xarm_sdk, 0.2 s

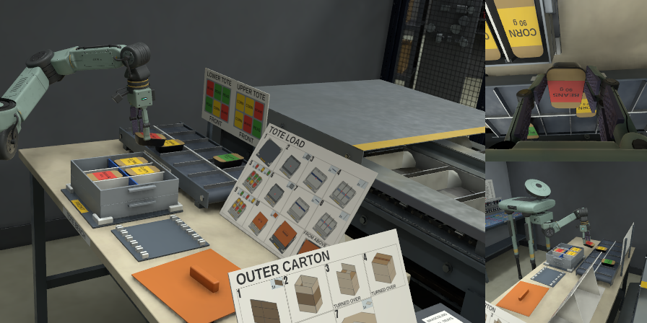R 662 -46 978, 13 0 -99, 5 100 1, 58. Base. Camera -78 -1677 1549, 54 77 -34, 84 -54 9
arm.set_servo_cartesian([662.4, -46.3, 978.5, 179.6, 7.3, 177.1])
arm.set_gripper_position(409)
base.move(0.0, 0.0, 0.0)

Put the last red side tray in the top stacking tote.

arm.set_servo_cartesian([643.8, -97.6, 982.5, 179.8, 5.5, 178.1])
arm.set_gripper_position(381)
base.move(0.1, 0.0, 0.0)
